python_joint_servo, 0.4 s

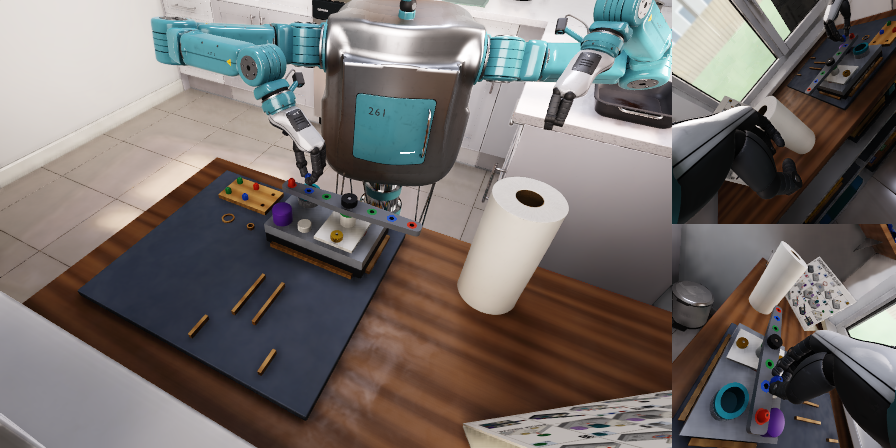R joints 113 62 -95 126 93 -57 15, 425 -165 176, -1 0 -100, 62 78 0, 7, tips 16 35 125, 24 57 126, 6 56 126. L joints 121 89 -71 135 109 -85 22, 330 298 280, 0 0 -100, -87 50 1, 12, tips 17 -27 106, 18 -66 108, 7 -43 74. Torso joints 308. Base. Camera 1066 -28 650, -72 -9 -68, -14 99 2
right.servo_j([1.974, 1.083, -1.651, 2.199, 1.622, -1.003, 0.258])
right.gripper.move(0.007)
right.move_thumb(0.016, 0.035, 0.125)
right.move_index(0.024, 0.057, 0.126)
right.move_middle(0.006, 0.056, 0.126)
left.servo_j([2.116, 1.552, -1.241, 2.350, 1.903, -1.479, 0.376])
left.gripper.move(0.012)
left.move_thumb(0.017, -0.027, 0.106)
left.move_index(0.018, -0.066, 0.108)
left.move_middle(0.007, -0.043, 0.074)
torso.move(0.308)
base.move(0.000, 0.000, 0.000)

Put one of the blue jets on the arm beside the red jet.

right.servo_j([1.965, 1.088, -1.658, 2.206, 1.607, -0.988, 0.259])
right.gripper.move(0.000)
right.move_thumb(0.016, 0.043, 0.122)
right.move_index(0.023, 0.054, 0.124)
right.move_middle(0.006, 0.052, 0.124)
left.servo_j([2.116, 1.553, -1.241, 2.349, 1.903, -1.478, 0.375])
left.gripper.move(0.013)
left.move_thumb(0.017, -0.027, 0.107)
left.move_middle(0.007, -0.044, 0.074)
